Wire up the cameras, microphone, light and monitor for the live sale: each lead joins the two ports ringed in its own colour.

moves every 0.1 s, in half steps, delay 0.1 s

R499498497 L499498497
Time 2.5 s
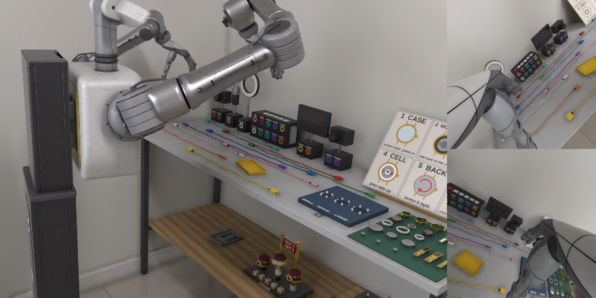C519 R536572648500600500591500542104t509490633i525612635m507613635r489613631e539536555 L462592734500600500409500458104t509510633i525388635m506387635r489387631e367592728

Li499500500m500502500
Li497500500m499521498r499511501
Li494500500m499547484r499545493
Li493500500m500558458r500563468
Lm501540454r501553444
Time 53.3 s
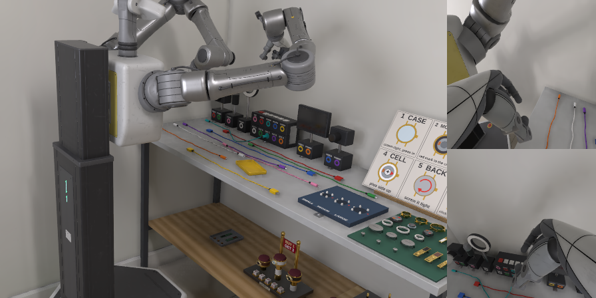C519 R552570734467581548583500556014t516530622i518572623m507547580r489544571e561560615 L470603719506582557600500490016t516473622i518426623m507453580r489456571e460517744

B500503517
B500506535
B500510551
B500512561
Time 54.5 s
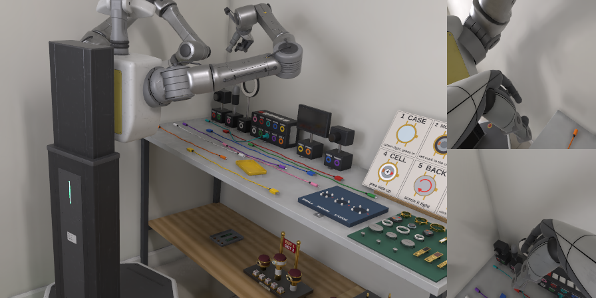C519 R517570775455581537563500577014t516530622i518572623m507547580r489544571e560560663 L443603737489582557598500519016t516473622i518426623m507453580r489456571e426516758

hold
hold
R495502502
R493518515497506501500
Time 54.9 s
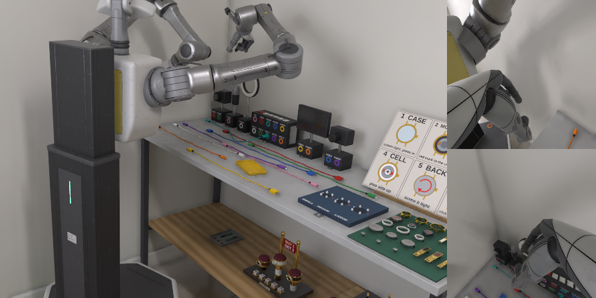C519 R517570775455581537563500577014t516530622i518572623m507547580r489544571e560560664 L442603737489582557598500519016t516473622i518426623m507453580r489456571e426516758

R486548542494512504500
R474580571489520507500
R460614592487528506500e468524595
R449636601490534503500e454526609
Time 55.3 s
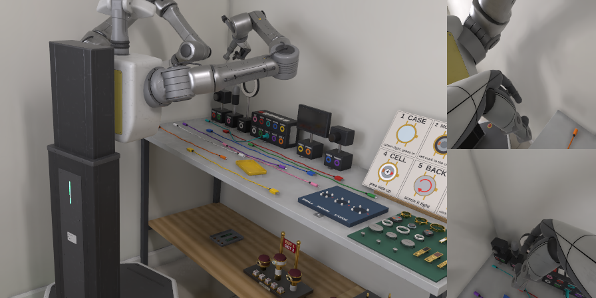C519 R513586788456582537573508568014t516530622i518572623m507547580r489544571e556564677 L443603737489582557598500519016t516473622i518426623m507453580r489456571e426517758

R439650600494536500500e441530617
R431650593499534496500e431532616
R428642581503532492500e422534611
R429624567508526490500e420532598
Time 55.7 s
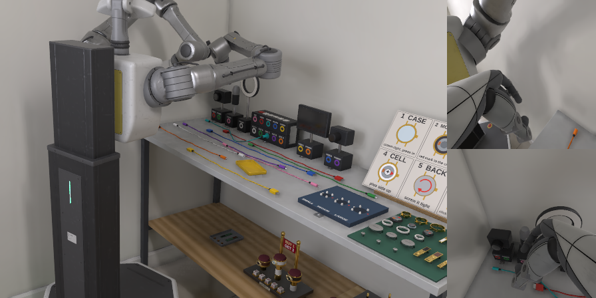C519 R500617809467583544587509549014t516530622i518572623m507547580r489544571e542570701 L442603737489582557598500519016t516473622i518426623m507453580r489456571e426516758

R436598550512520489500e427526579
R450570536511514491500e441518556
R468542521508508494500e457512538
R485518507506504496500e479510518
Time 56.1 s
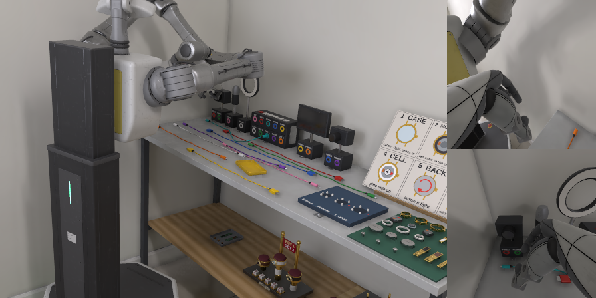C519 R490634818476582553592501540014t516530622i518572623m507547580r489544571e530574714 L442603737489582557598500519016t516473622i518426623m507453580r489456571e426516758

hold
hold
hold
R503526503
